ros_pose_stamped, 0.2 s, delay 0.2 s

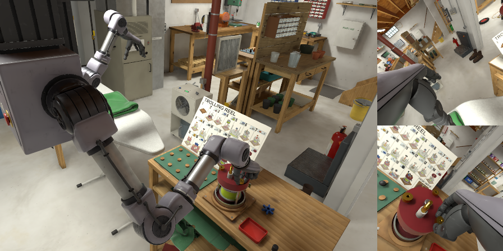R 514 -419 157, 0 0 -100, 100 2 0, 14, tips 15 35 123, 22 63 124, 5 65 125, -11 40 64, -27 38 57. L 593 424 415, 0 0 -100, -100 0 0, 96, tips 15 12 123, 26 -105 124, 5 -106 125, -16 -106 122, -40 -102 103. Base. Camera -148 -771 805, 61 60 -51, 73 -68 7
right_pose: {position: {x: 0.5140, y: -0.4191, z: 0.1574}, orientation: {x: -0.700, y: -0.715, z: 0.000, w: 0.001}}
right_gripper: {position: 0.0141}
right_thumb: {thumb_x: 0.0154, thumb_y: 0.0346, thumb_z: 0.1233}
right_index: {index_x: 0.0219, index_y: 0.0629, index_z: 0.1241}
right_middle: {middle_x: 0.0050, middle_y: 0.0646, middle_z: 0.1250}
right_ring: {ring_x: -0.0114, ring_y: 0.0402, ring_z: 0.0635}
right_little: {little_x: -0.0271, little_y: 0.0376, little_z: 0.0571}
left_pose: {position: {x: 0.5926, y: 0.4243, z: 0.4154}, orientation: {x: 0.707, y: -0.707, z: 0.000, w: 0.000}}
left_gripper: {position: 0.0960}
left_thumb: {thumb_x: 0.0150, thumb_y: 0.0120, thumb_z: 0.1231}
left_index: {index_x: 0.0259, index_y: -0.1054, index_z: 0.1244}
left_middle: {middle_x: 0.0050, middle_y: -0.1062, middle_z: 0.1253}
left_ring: {ring_x: -0.0161, ring_y: -0.1064, ring_z: 0.1217}
left_little: {little_x: -0.0397, little_y: -0.1020, little_z: 0.1032}
base: {forward: 0.0000, left: 0.0000, turn_left: 0.000}

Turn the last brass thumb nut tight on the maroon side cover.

right_pose: {position: {x: 0.5152, y: -0.4188, z: 0.1575}, orientation: {x: -0.876, y: -0.482, z: -0.001, w: 0.001}}
right_gripper: {position: 0.0003}
right_thumb: {thumb_x: 0.0179, thumb_y: 0.0572, thumb_z: 0.1142}
right_index: {index_x: 0.0208, index_y: 0.0541, index_z: 0.1215}
right_middle: {middle_x: 0.0050, middle_y: 0.0494, middle_z: 0.1186}
right_ring: {ring_x: -0.0114, ring_y: 0.0402, ring_z: 0.0593}
right_little: {little_x: -0.0271, little_y: 0.0374, little_z: 0.0544}
left_pose: {position: {x: 0.5927, y: 0.4245, z: 0.4153}, orientation: {x: 0.707, y: -0.707, z: 0.000, w: 0.000}}
left_thumb: {thumb_x: 0.0150, thumb_y: 0.0119, thumb_z: 0.1231}
base: {forward: 0.0001, left: 0.0000, turn_left: 0.000}
